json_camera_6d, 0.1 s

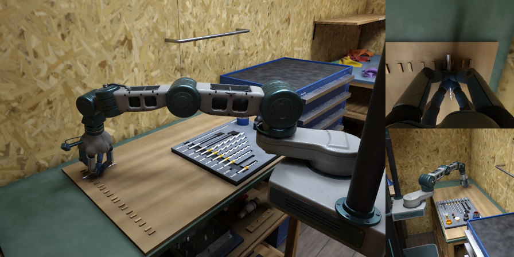R -336 141 1001, -12 84 54, 3 -54 84, 4, tips 0 -13 157, 11 0 157, 0 10 158, -9 0 157. Base. Camera 567, -3 -91 -42
{"arm": {"position": [-0.336, 0.141, 1.001], "rotation": [-0.992, -0.120, -0.036, 0.034, -0.536, 0.844], "gripper": 0.004, "thumb": [0.000, -0.013, 0.157], "index": [0.011, 0.000, 0.157], "middle": [0.000, 0.010, 0.158], "ring": [-0.009, 0.000, 0.157]}, "base": [0.000, 0.000, 0.000]}

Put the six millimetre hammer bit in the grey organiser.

{"arm": {"position": [-0.331, 0.140, 1.005], "rotation": [-0.992, -0.120, -0.036, 0.034, -0.536, 0.844], "gripper": 0.000, "thumb": [0.000, -0.009, 0.155], "index": [0.001, 0.000, 0.152], "middle": [0.000, -0.001, 0.152], "ring": [-0.002, 0.000, 0.153]}, "base": [0.000, 0.000, 0.000]}
